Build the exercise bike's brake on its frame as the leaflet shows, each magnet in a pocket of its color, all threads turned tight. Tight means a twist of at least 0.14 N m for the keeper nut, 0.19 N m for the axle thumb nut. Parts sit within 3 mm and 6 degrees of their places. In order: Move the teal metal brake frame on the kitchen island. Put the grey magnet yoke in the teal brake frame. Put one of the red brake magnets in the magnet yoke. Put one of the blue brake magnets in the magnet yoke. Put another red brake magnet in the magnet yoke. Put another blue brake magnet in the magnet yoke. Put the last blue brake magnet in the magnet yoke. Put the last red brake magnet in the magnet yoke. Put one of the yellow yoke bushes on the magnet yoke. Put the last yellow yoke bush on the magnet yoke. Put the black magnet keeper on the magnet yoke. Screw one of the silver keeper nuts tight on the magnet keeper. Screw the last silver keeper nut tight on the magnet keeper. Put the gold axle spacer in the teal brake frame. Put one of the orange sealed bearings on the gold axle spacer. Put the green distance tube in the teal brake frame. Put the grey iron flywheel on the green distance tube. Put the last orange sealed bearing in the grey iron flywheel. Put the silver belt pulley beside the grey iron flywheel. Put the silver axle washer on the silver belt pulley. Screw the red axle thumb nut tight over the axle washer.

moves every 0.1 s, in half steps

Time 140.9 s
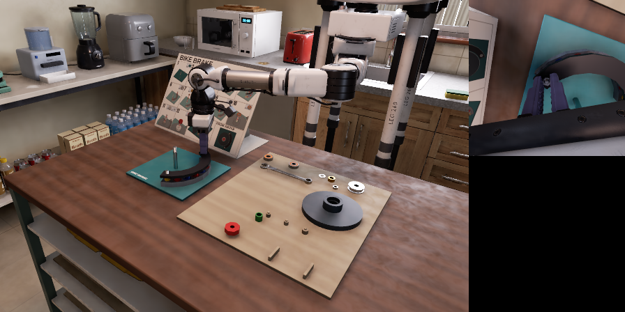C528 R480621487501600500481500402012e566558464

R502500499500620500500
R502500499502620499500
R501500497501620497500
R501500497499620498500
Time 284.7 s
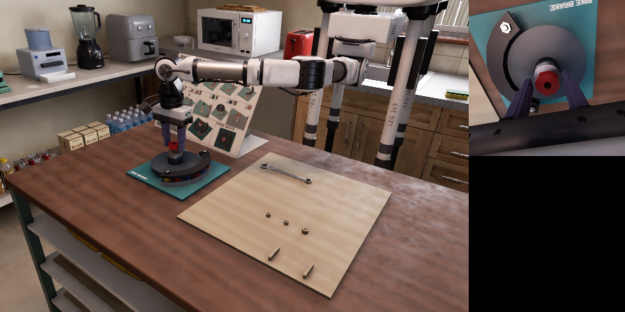C528 R459613477501600500415501553044e548555474

R501500502500384500500
R500500500500384500500
R500500500500384500500
R500500500500384500500
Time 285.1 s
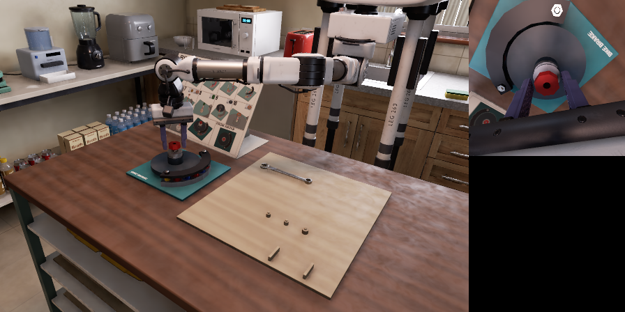C528 R459614477501600500408501462044e548553475

R500500500500384500500e502482504
R500500500500384500500
R500500500500382500500
R500500500500382500500
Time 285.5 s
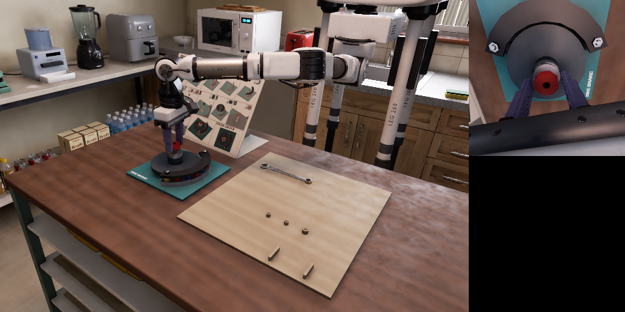C528 R459614477501600500468501405044e548550475

R500500500500384500500
R500500500498384501500
R500500500498384501500
R500498500500384500500
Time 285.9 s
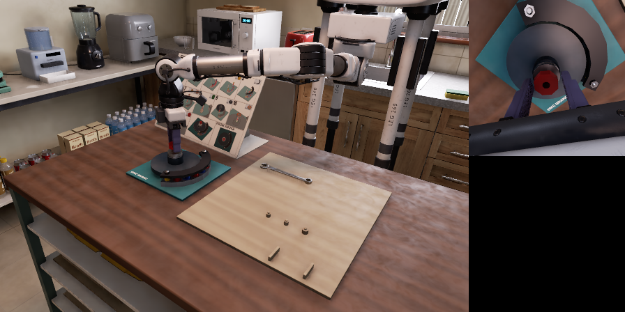C528 R459614477501600500549499413044e548547476

R500500500500384500500
R500500500500384500500
R501500502500384500500
R501500502500384500500
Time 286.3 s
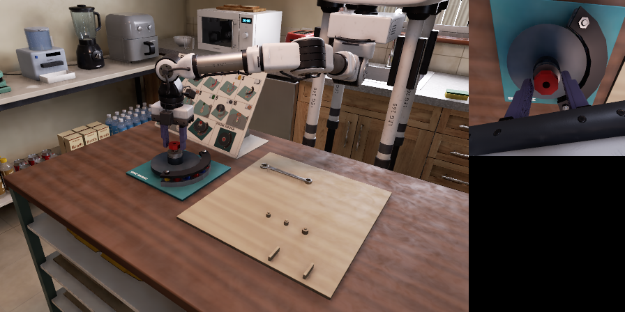C528 R459614477501600500598499479044e548545477

R500500500500384500500
R500498500500384500500
R500500500500384500500
R498500501498384501500
